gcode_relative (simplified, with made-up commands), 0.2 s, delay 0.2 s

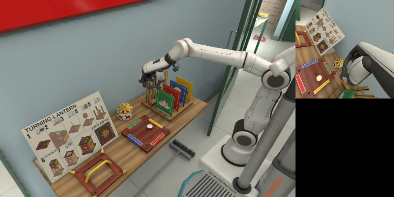R 542 248 291, 6 4 -100, 81 59 7, 0, tips 24 54 154, 27 75 156, 9 64 89, -14 60 80, -31 59 73. Base. Camera -145 899 948, 58 -54 -61, -66 -75 3

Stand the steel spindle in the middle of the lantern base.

G91 G1 X-13.9 Y18.9 Z-38.3 A-0.1 B-0.1 C0.4 S0.0
